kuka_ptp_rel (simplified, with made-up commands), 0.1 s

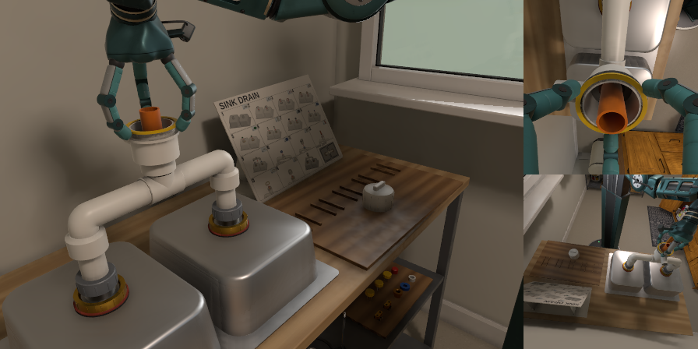R joints -89 66 43 -39 -96 -112, 154 602 368, 0 0 -100, -97 -23 0, 75, tips 0 -45 153, 40 23 152, -40 23 152. Torso joints 761. Base. Camera -461 506 553, 90 -10 -43, -13 -99 -4

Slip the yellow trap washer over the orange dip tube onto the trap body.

PTP_REL {A1 0.00, A2 -0.15, A3 -0.37, A4 0.03, A5 0.40, A6 0.33}
GRIP(60.0)
SET_thumb({thumb_x 0.0, thumb_y -1.8, thumb_z 0.1})
SET_index({index_x 2.6, index_y 1.7, index_z 0.5})
SET_middle({middle_x -2.6, middle_y 1.7, middle_z 0.5})
